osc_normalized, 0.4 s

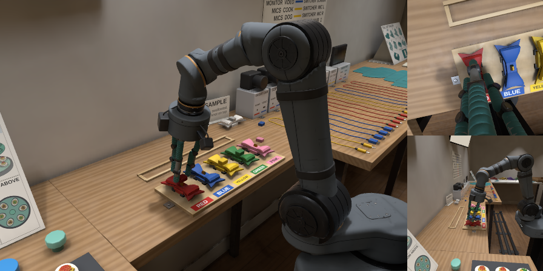R 520 149 930, 23 0 -97, 50 -86 12, 31. Base. Camera -52 613 1383, 65 -63 -43, -69 -72 0

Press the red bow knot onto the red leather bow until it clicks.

[-0.003, 0.004, -0.086, 0.000, 0.000, 0.000, 0.60, 0.000, 0.000, 0.000]
